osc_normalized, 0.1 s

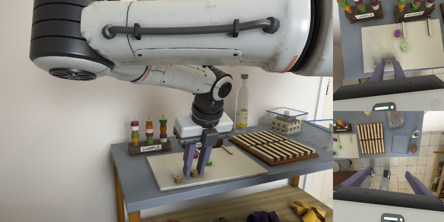R 422 -127 299, 0 0 -100, 0 -100 0, 128. L 405 330 25, 33 6 -94, 18 -98 0, 29. Base. Camera -153 477 343, 96 -13 -26, -14 -99 -1

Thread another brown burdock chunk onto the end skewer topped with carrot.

[0.000, 0.000, 0.000, 0.000, 0.000, 0.000, -1.00, 0.000, 0.000, 0.000, 0.000, 0.000, 0.000, 0.79, 0.000, 0.000, 0.000]
